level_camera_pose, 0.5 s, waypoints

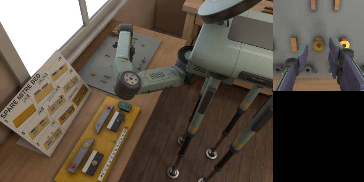R -49 951 940, 0 100 0, 41 0 91, 36. Base. Camera 1007, 1 79 61, 100 -1 0
R488738485500600500541500591036 B500500500

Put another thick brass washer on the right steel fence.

R488743485500600500542500591036
